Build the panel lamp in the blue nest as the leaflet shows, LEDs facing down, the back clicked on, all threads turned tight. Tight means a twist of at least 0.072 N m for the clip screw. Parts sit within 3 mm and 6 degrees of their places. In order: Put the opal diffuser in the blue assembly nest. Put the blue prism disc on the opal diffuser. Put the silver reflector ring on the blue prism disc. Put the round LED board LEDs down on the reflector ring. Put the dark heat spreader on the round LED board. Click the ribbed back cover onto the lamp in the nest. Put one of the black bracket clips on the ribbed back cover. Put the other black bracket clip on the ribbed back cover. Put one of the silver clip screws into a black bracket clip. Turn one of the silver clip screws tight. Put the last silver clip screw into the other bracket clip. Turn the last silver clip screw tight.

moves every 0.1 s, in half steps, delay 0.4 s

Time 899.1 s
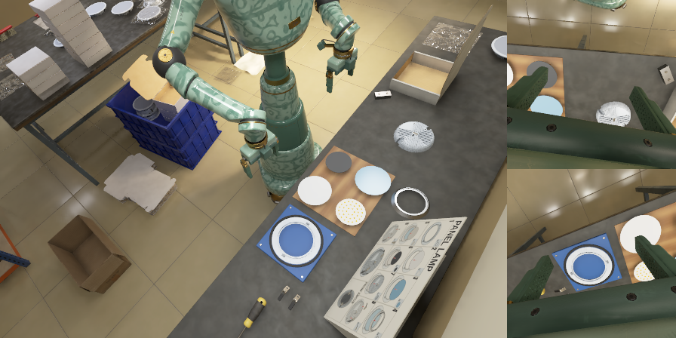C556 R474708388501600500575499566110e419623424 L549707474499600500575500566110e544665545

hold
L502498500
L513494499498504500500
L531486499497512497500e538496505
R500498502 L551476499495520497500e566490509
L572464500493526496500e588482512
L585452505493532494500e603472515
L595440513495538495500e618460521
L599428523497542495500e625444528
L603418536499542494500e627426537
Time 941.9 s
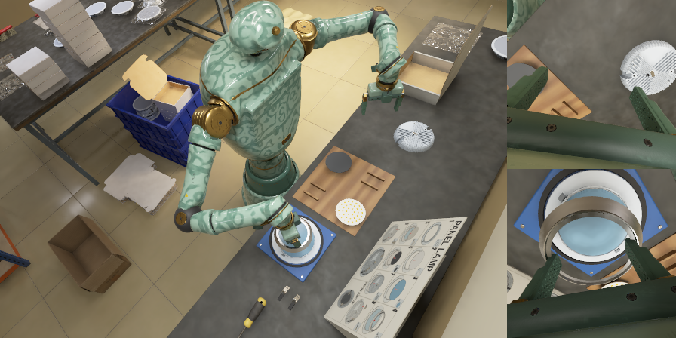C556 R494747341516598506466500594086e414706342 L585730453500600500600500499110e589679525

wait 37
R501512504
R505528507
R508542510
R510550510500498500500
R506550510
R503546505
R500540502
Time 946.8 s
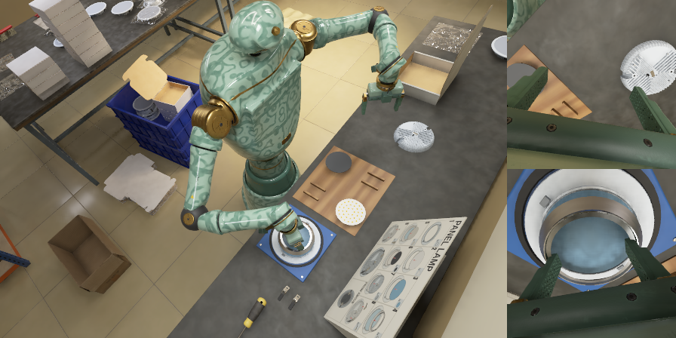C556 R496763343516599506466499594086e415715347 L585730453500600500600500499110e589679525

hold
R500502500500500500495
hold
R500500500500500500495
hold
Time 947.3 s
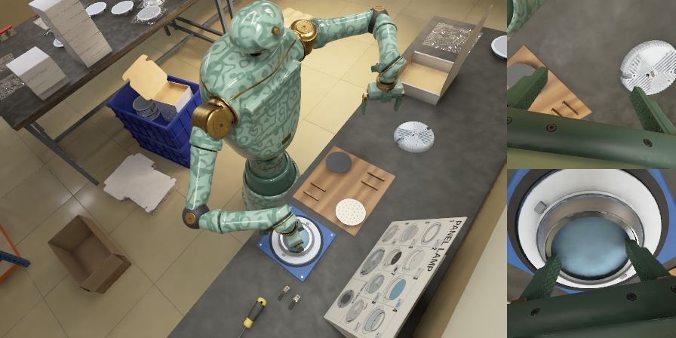C556 R496766343516599506466500594086e415717349 L585730453500600500600500499110e589679525

R500500500500500500495
hold
R500498502500500500495
hold
R498498500500500500496
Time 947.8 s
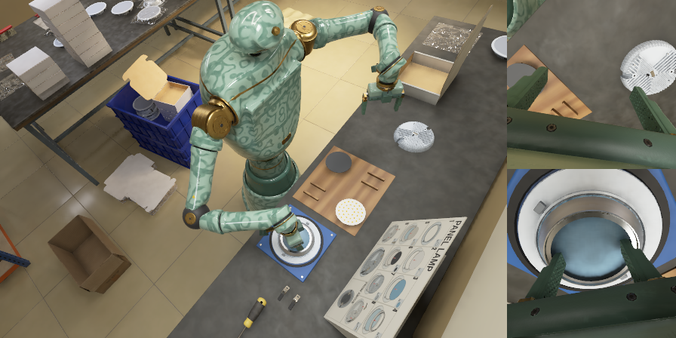C556 R496767343516599506466500594069e415717349 L585730453500600500600500499110e589679525

hold
R500500500
hold
hold
hold
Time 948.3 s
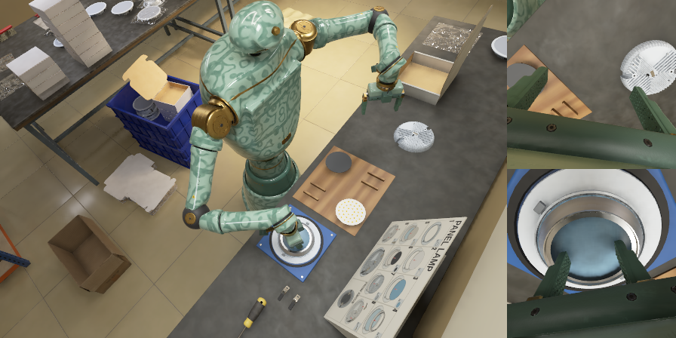C556 R496766343516599506466500594060e415717349 L585730453500600500600500499110e589679525

hold
R500492502
R500482502
R500470500
R500458500
R500458500
R500464500
R498478502
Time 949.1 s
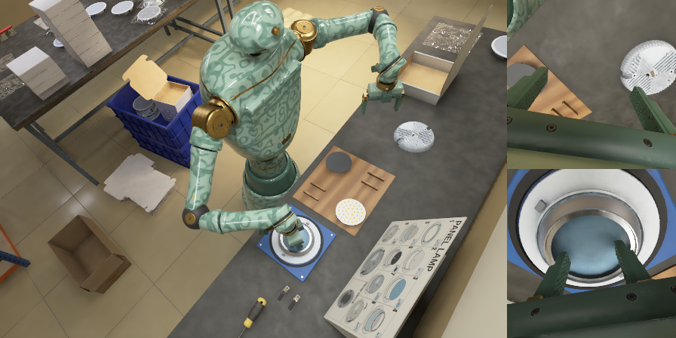C556 R496764343516599506466500594060e415716348 L585730453500600500600500499110e589679525

hold
R500498500
hold
L500500500500500500460
L496498491497496503460
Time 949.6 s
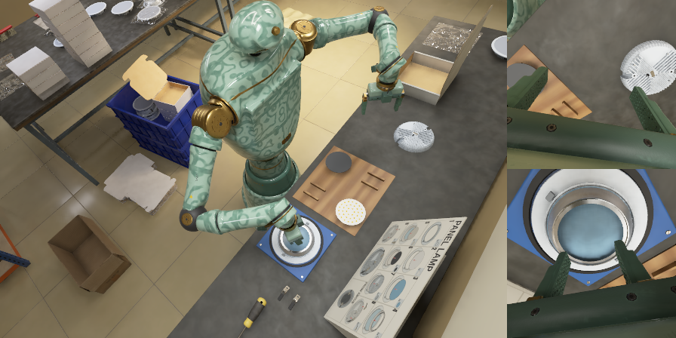C556 R496755343516599506466500594060e415711345 L585730453500600500600500499110e589679525

L489496475492490506460
L483502449485484513460
L476514425479476520460
L470526407476468525474
L465536394474464531500
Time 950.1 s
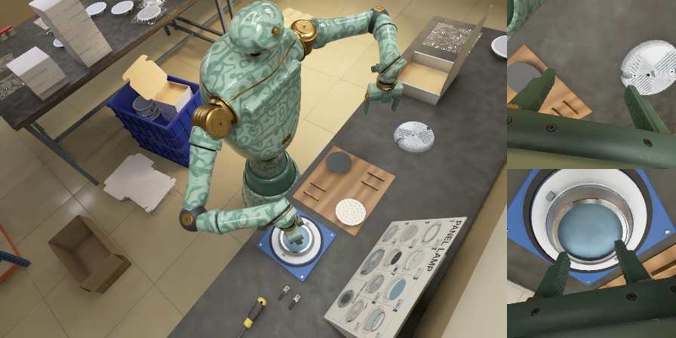C556 R496755343516599506466500594060e415711345 L584730452499600499600501500077e589679525

L462540387473462537500
L462542387473464539500
L464544389475466539500
L464544389477466540500
L465546394480468543500
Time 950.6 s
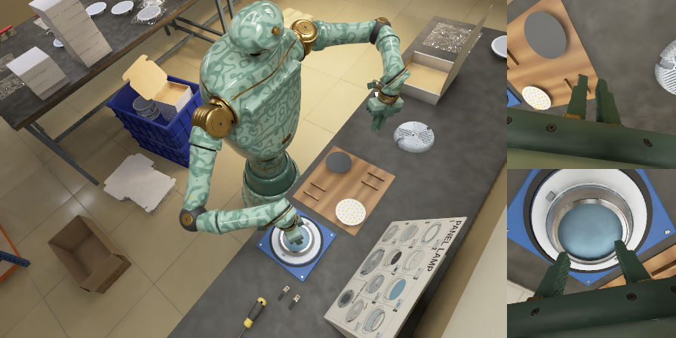C556 R496755343516599506466500594060e415711345 L576736428479595477593527526013e590690512

L465548394482470545500
L469548403482474541500
L472546418486478536500
L479540440490484526500
L488530462494490517500
